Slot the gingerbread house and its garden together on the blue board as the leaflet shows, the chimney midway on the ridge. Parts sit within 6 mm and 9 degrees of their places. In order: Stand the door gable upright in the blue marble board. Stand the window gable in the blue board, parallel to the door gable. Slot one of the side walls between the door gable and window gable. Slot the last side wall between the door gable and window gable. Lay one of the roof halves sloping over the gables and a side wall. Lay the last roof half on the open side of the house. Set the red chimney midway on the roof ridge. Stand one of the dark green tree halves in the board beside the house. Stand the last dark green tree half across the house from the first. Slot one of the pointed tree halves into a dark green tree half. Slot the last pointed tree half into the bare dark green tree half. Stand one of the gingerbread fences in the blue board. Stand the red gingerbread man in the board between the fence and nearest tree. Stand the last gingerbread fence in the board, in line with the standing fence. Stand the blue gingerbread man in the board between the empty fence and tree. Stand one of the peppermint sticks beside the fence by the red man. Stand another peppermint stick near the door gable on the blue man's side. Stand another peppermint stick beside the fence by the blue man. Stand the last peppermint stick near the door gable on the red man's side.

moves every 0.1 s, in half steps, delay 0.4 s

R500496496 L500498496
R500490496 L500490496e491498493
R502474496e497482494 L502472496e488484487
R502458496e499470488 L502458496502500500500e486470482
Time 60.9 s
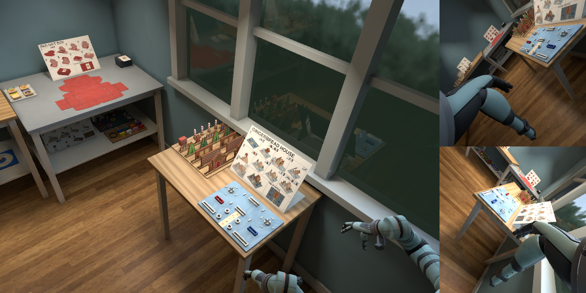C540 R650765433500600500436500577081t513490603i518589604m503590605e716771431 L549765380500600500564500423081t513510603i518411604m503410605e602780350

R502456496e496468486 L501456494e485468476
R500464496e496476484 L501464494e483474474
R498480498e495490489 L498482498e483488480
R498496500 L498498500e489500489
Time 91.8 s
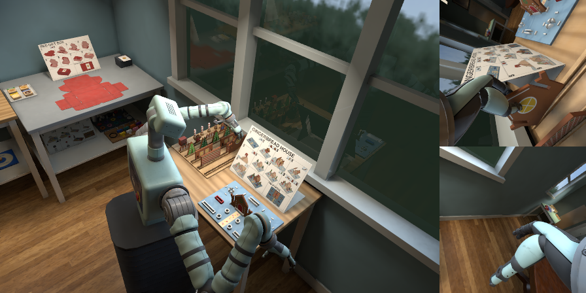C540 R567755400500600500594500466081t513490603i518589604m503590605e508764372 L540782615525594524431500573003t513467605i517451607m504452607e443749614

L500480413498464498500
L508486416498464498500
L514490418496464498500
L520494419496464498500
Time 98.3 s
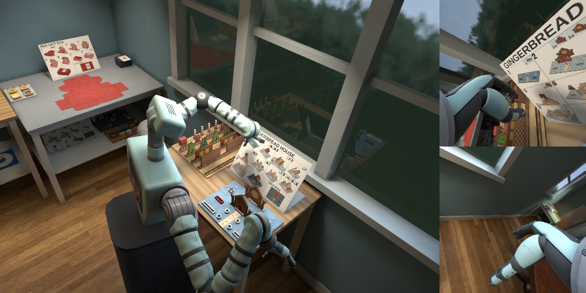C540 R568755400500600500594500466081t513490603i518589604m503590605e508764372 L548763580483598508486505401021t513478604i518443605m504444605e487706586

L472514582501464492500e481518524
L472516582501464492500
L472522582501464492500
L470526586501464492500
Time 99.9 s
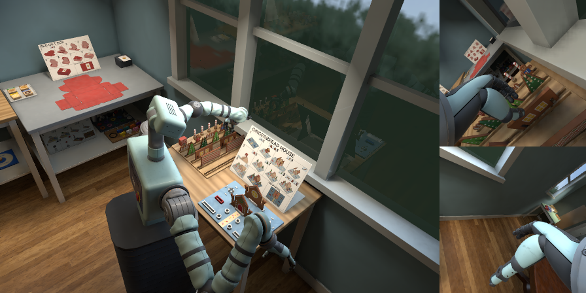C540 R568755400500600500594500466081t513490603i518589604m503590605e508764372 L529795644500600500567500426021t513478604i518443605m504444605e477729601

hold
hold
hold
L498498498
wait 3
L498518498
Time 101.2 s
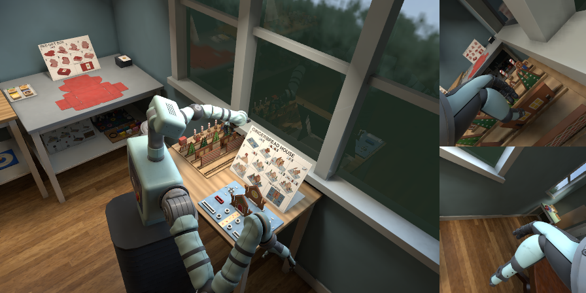C540 R568755400500600500594500466081t513490603i518589604m503590605e508764372 L529801644500600500566500425021t513478604i518443605m504444605e478733600

hold
hold
L498496498498500500500t500495501i501504501m499504501
hold
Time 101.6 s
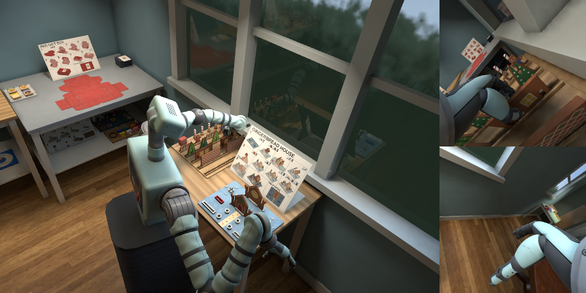C540 R568755400500600500594500466081t513490603i518589604m503590605e508764372 L529807644500600500566500425021t513478604i518443605m504444605e480739597

Lt500494500
L496498500t501491499i500503500m500504500
Li500503500m501504500
Li499503500m501505500
Li499503500m500505499
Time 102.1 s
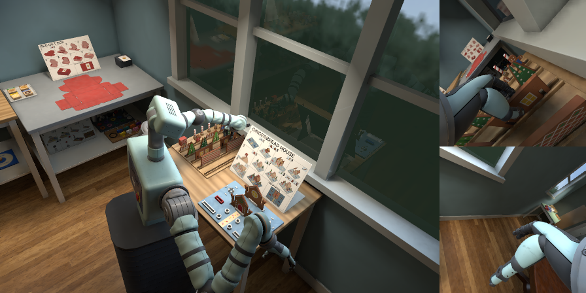C540 R568755400500600500594500466081t513490603i518589604m503590605e508764372 L529807644500600500566500425016t513475605i518446606m503446606e480739597

Lt500496499i499504499m500506498
Lt500494498i500505499
Li500505499
Lt499493498
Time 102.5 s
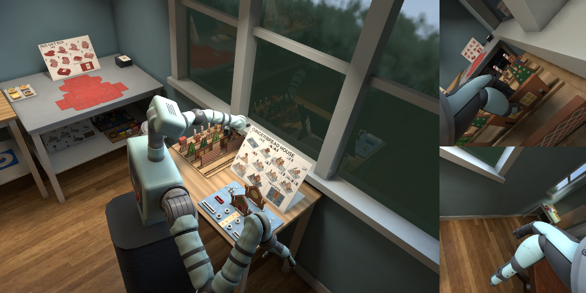C540 R568755400500600500594500466081t513490603i518589604m503590605e508764372 L529807644500600500566500425005t513468605i518449606m503450607e480739597

Lt499492497i500506498
L498494498t499491497
L498484498
L496472500
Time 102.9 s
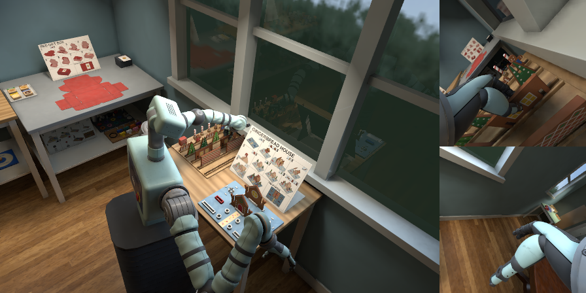C540 R568755400500600500594500466081t513490603i518589604m503590605e508764372 L529807644500600500566500425003t513468605i518452606m503452606e480739597

L496464500
L498462498
L496474498
hold
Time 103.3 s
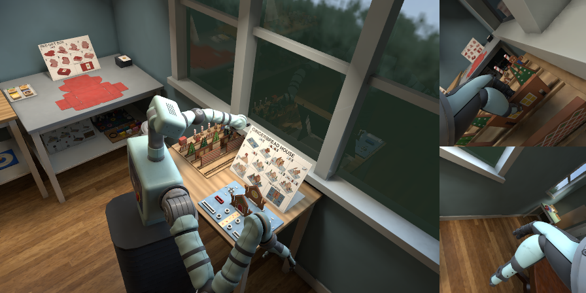C540 R568755400500600500594500466081t513490603i518589604m503590605e508764372 L529806644500600500566500425003t513468605i518453606m503452606e480738598

hold
L498498500
hold
hold
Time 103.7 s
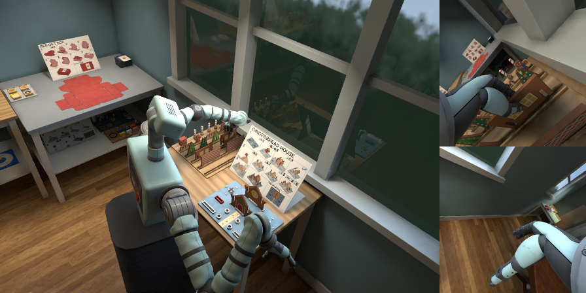C540 R568755400500600500594500466081t513490603i518589604m503590605e508764372 L529800644500600500566500425003t513468605i518453606m503452606e478734600

L489472495
L481444490
L476424481
L474412469500502500500
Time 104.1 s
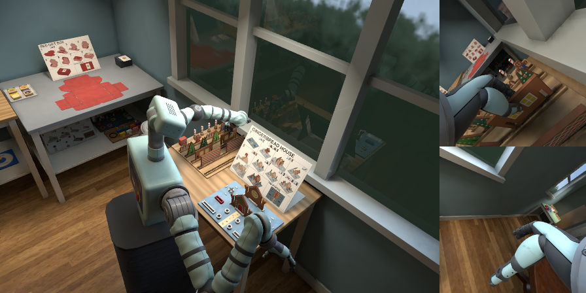C540 R568755400500600500594500466081t513490603i518589604m503590605e508764372 L529800644500600500566500425003t513468605i518453606m503452606e478734600

L479412456500514500500
L486420449498528500500
L490430447498534502500
L493438446500536502500
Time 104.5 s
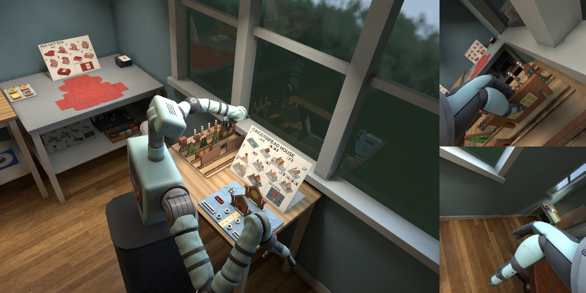C540 R568755400500600500594500466081t513490603i518589604m503590605e508764372 L526788641500600500566500425003t513468605i518453606m503452606e472726604

L497446446500538500500
L501452445498540500500
L501458445498538502500
L503460445500538502500
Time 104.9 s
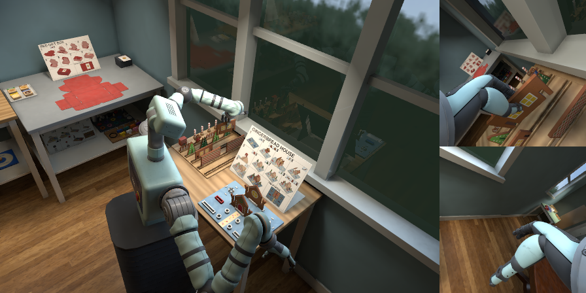C540 R568755400500600500594500466081t513490603i518589604m503590605e508764372 L523772630500600500549500413003t513468605i518453606m503452606e462712608

L505464445500538500500
L505466445498538500500
L506470447498538500500
L506472447500538500500
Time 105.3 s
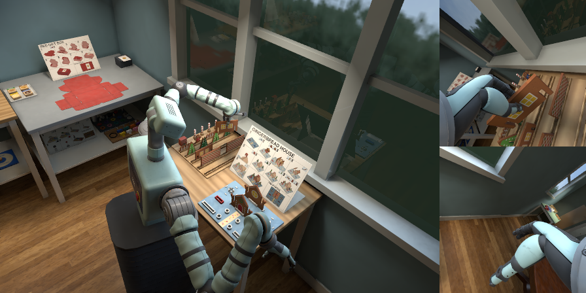C540 R568755400500600500594500466081t513490603i518589604m503590605e508764372 L523763619500600501525501403003t513468605i518453606m503452606e457706609

L508474447500538500500
L508474449500538500500
L508476449500538500500
L508478447498536500500
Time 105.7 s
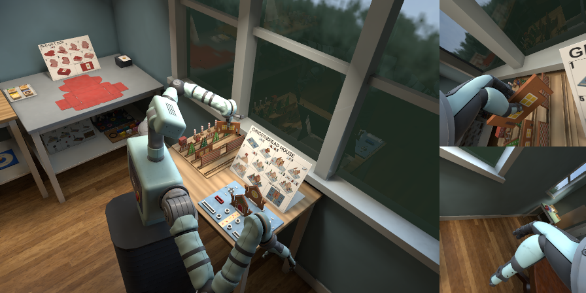C540 R568755400500600500594500466081t513490603i518589604m503590605e508764372 L525756606500600501492501400003t513468605i518453606m503452606e454703609

L510480448498536500500
L510482448500538500500
L510484448500538500500
L510484448500538498500
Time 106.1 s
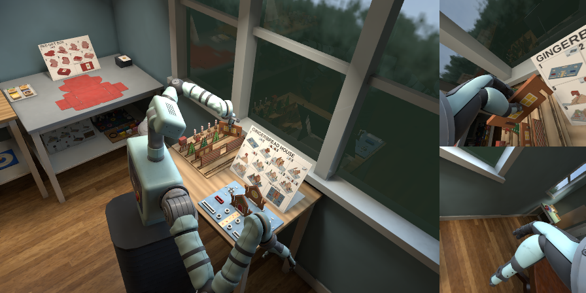C540 R568755400500600500594500466081t513490603i518589604m503590605e508764372 L527751596500600502467501405003t513468605i518453606m503452606e454702609

L510486450498538498500
L510486450498538500500
L512488448500538500500
L512488448500538498500
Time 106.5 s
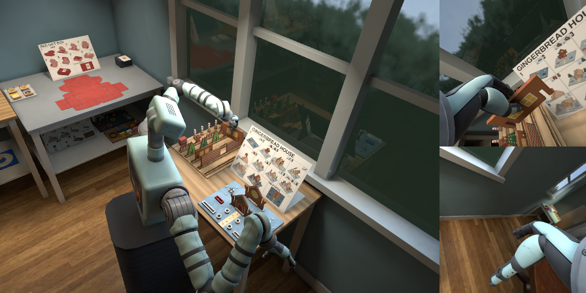C540 R568755400500600500594500466081t513490603i518589604m503590605e508764372 L530748584500600502442501418003t513468605i518453606m503452606e455702608

L512490448500538498500
L512492448500538500500
L514492448500538500500
L514494448498538500500
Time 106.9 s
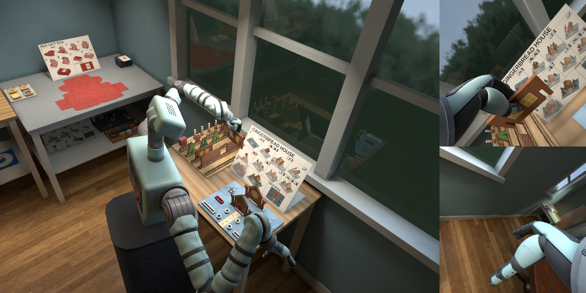C540 R568755400500600500594500466081t513490603i518589604m503590605e508764372 L533745571501600502419502442003t513468605i518453606m503452606e458704608

L514496448498538498500
L514496448500538498500
L514498446500538500500
L516502446498538500500
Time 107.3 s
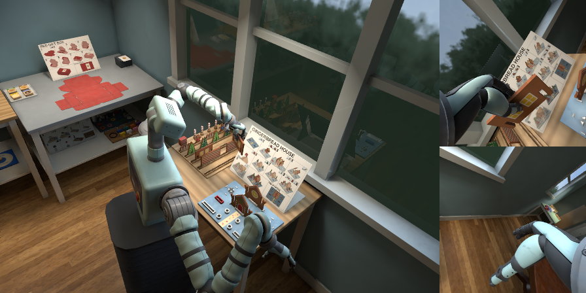C540 R568755400500600500594500466081t513490603i518589604m503590605e508764372 L537744559501600502405502467003t513468605i518453606m503452606e463706606

L518502445498538498500
L516504446500538498500
L516506446500538498500
L517508443498536498500
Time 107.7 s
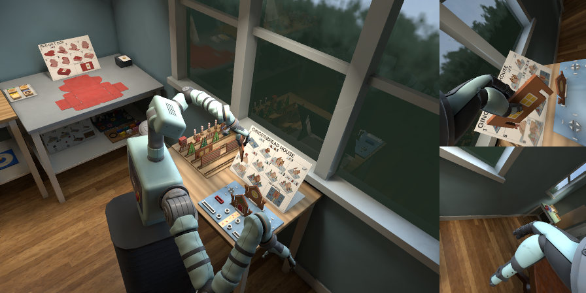C540 R568755400500600500594500466081t513490603i518589604m503590605e508764372 L541744547501600501400501496003t513468605i518453606m503452606e469710604

L519512443498536500500
L521516443500538500500
L521520441500538498500
L521524441500538498500e540546461
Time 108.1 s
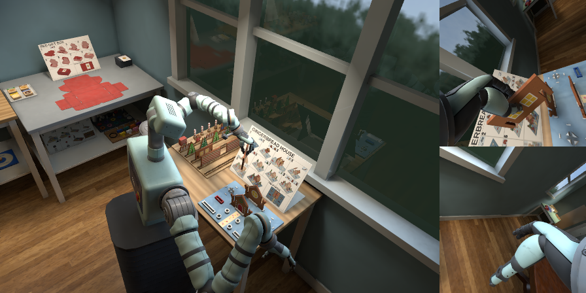C540 R568755400500600500594500466081t513490603i518589604m503590605e508764372 L545745536502600500402502521003t512468605i518453606m503452606e476715600

L523532443498538498500
L524540445498538498500
L526552447500532498500
L526566450500524498500
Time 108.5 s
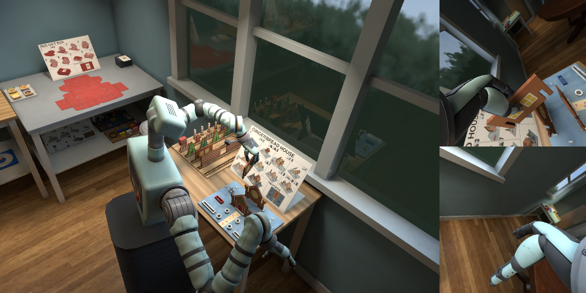C540 R568755400500600500594500466081t513490603i518589604m503590605e508764372 L550750522502600499414502551003t512468605i518453606m503452606e485722593

L526576463500514498500
L521578477
L513570490
L504552498
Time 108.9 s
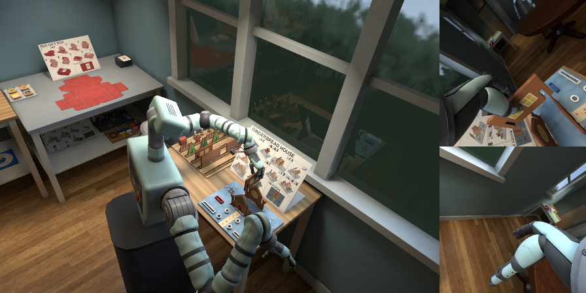C540 R568755400500600500594500466081t513490603i518589604m503590605e508764372 L557761509502600498430502572003t512468605i518453606m503452606e493732583

L498528502
hold
hold
L498496500
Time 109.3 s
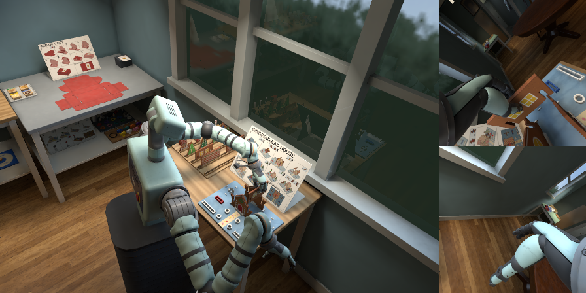C540 R568755399500600500594500466081t513490603i518589604m503590605e508763372 L561776504502600498433502575003t512468605i518453606m503452606e495743576

L498498500
L498506502498498498500
L496518502
L496526502
L496530500
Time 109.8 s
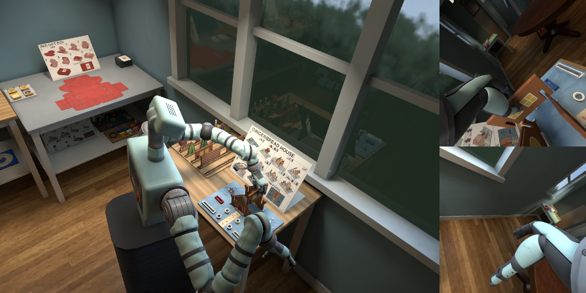C540 R568755400500600500594500466081t513490603i518589604m503590605e508764372 L561780504502600498433503574003t512468605i518453606m503452606e495746575

L496538500
L498544500
L498548500
L496548500
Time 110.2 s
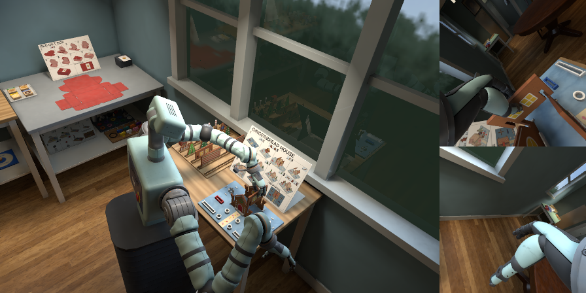C540 R568755400500600500594500466081t513490603i518589604m503590605e508763372 L561784505503600497433504574003t512468605i518453606m503452606e494749575

L496546500
L498544500
L498540500
L498530500
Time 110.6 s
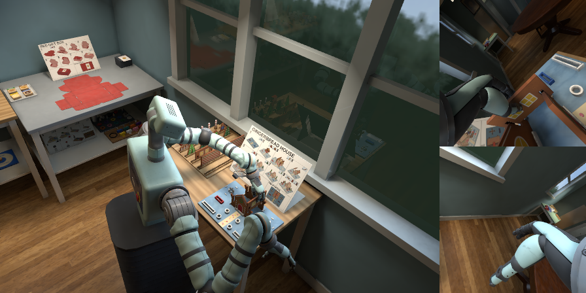C540 R568755399500600500594500466081t513490603i518589604m503590605e508764372 L561794504503600497433504574003t512468605i518453606m503452606e493754574

L496514500
hold
L498498502
hold
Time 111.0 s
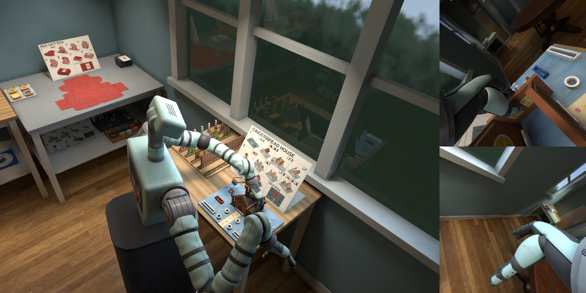C540 R568755400500600500594500466081t513490603i518589604m503590605e508763372 L561804504503600497433504574003t512468605i518453606m503452606e491760572

hold
Lt499498500i500504499m500503499
Lt500499500i500501500m500501500
Lt500500499i500499500m500499500
L496492500t500500499i500498500m500498500
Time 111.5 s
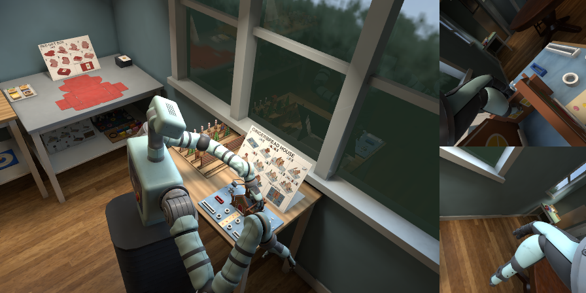C540 R568755399500600500594500466081t513490603i518589604m503590605e508763372 L561806504503600497433504574003t512468605i518453606m503452606e490761572

L496472500t500501500i500498500m500497500
L496450502t500502500i500497500m500497500
L490432513t500505500i500495500m500495500
L477424529t500507499i499493499m500494499
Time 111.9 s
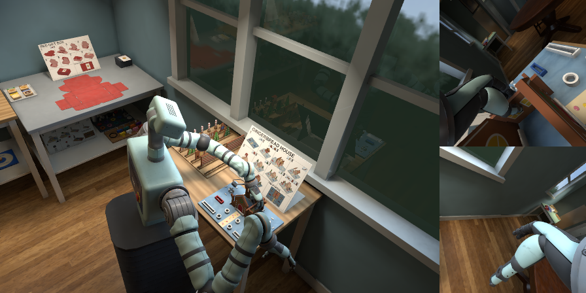C540 R568755400500600500594500466081t513490603i518589604m503590605e508764372 L561806504503600497432504574005t512469605i519452606m503451607e490761572

L462436553t500506500
L451454574
L442468584500500502500i500499500
L440476586
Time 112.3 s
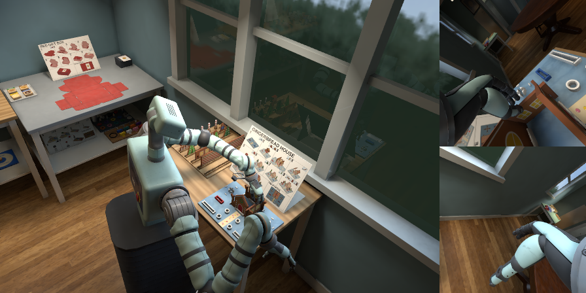C540 R568755399500600500594500466081t513490603i518589604m503590605e508763372 L560795506503600497432504574012t512472605i519448606m503447606e491757575

L440482588
L440486588
L440488588
L438490588502502504500
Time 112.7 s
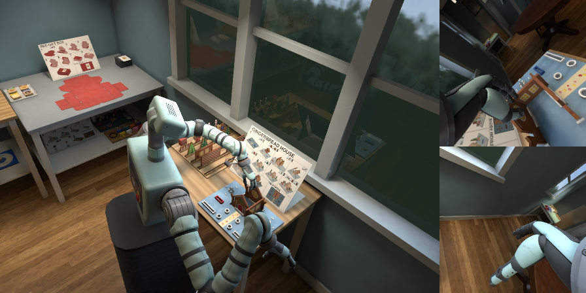C540 R568755400500600500594500466081t513490603i518589604m503590605e508763372 L550786522503600497432504573021t512477605i518444605m503443605e483751590

L438494588
L440496590
L440496590
L438498588e412486525
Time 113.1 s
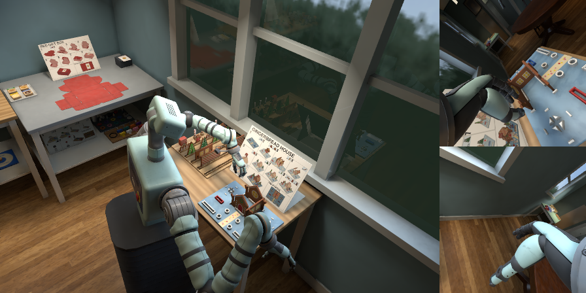C540 R568755400500600500594500466081t513490603i518589604m503590605e508764372 L537783541503600498432504574021t512477605i518444605m503443605e467749604

L438502588
L440502588502500502500
L440504590
L440506588
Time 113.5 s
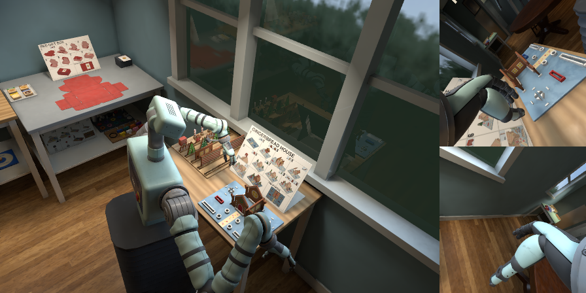C540 R568755400500600500594500466081t513490603i518589604m503590605e508764372 L525783560502600498433503574021t512477605i518444605m503443605e449744614

L440508588500502502500
L442512586
L442516584502500502500
L444520583
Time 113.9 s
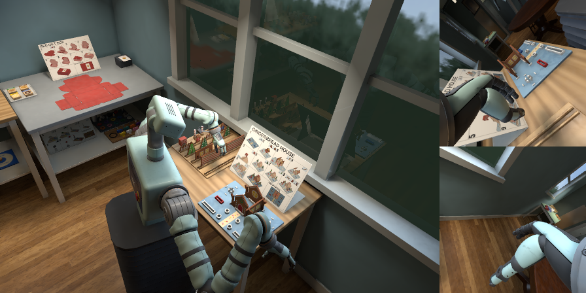C540 R567755400500600500594500466081t513490603i518589604m503590605e508764372 L512783579502600499433502574021t512477605i518444605m503443605e429740617

L449526575
L455534564500500502500
L471540540
L486540518
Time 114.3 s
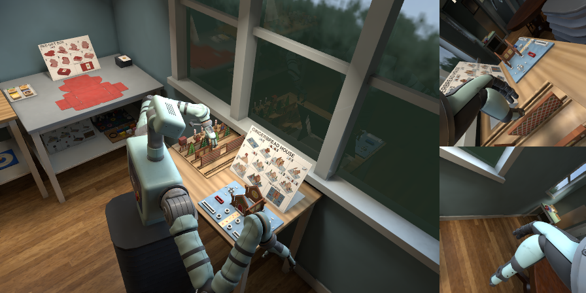C540 R567755400500600500594500466081t513490603i518589604m503590605e508764372 L500787598501600500433501574021t512477605i518444605m503443605e415734616

L495524505502500502500
hold
L498496498
hold
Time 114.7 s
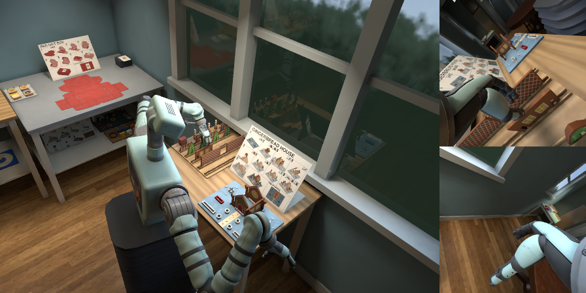C540 R567755400500600500594500466081t513490603i518589604m503590605e508764372 L492794610501600499433501574021t512477605i518444605m503443605e409734615

L498500500
L498518500
L498538498
L498542498
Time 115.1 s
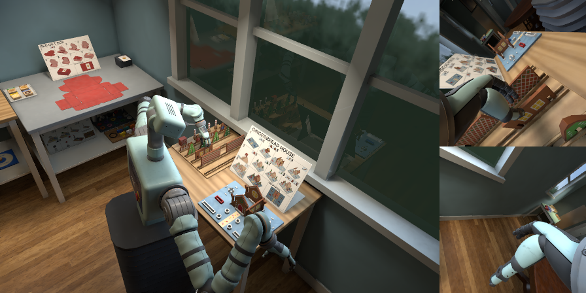C540 R568755400500600500594500466081t513490603i518589604m503590605e508764372 L491797611500600500433500574021t512477605i518444605m503443605e409736615

L498538500500502500500
L498522500
hold
hold
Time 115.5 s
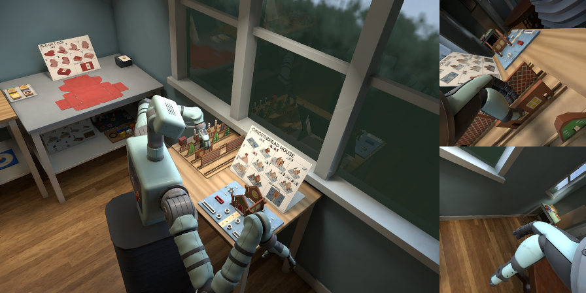C540 R567755400500600500594500466081t513490603i518589604m503590605e508764372 L491803611500600500433500574021t512477605i518444605m503443605e410739615

hold
Lt501494500i500504500m500504500
hold
Lt501494500
Lt501493499i500504500m500504500
